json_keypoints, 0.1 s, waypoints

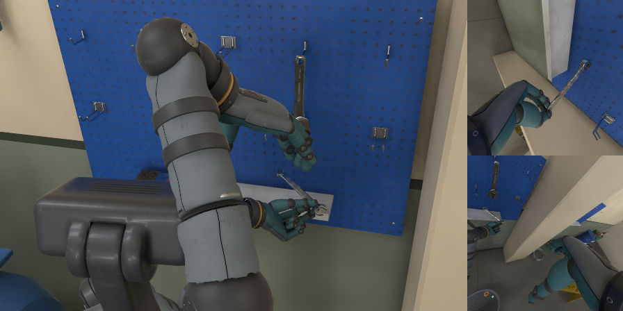R 260 53 452, 0 0 -100, 100 0 0, 96, tips 15 -12 123, 21 106 124, 4 106 125, -13 107 122, -28 104 102. L 533 306 103, 96 -24 12, -18 -25 95, 0, tips 16 -40 124, 23 -55 125, 6 -54 125, -10 -43 56, -22 -42 51. Camera -10 -442 842, 36 75 -54, 88 -47 -6
{"right": {"points": [260.7, 53.1, 572.5, 202.3, 53.2, 452.6, 318.3, 53.2, 452.3], "thumb": [14.9, -12.0, 123.1], "index": [21.1, 105.6, 124.2], "middle": [3.9, 106.3, 125.3], "ring": [-12.6, 106.7, 121.6], "little": [-28.2, 104.3, 102.2]}, "left": {"points": [417.3, 335.2, 89.0, 531.0, 303.5, 112.7, 534.6, 308.5, 93.7], "thumb": [15.6, -40.4, 124.0], "index": [23.3, -55.3, 125.4], "middle": [6.0, -54.2, 125.1], "ring": [-10.0, -42.6, 56.0], "little": [-21.9, -41.9, 50.8]}}

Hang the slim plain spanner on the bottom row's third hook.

{"right": {"points": [260.6, 53.0, 572.5, 202.4, 53.3, 452.6, 318.4, 53.3, 452.4]}, "left": {"points": [371.7, 360.6, 127.4, 477.4, 306.8, 147.9, 482.6, 313.8, 129.8], "thumb": [16.6, -58.2, 116.0], "index": [21.9, -44.9, 121.3], "middle": [5.7, -46.0, 120.2], "ring": [-10.1, -42.8, 56.0], "little": [-21.5, -42.0, 50.7]}}
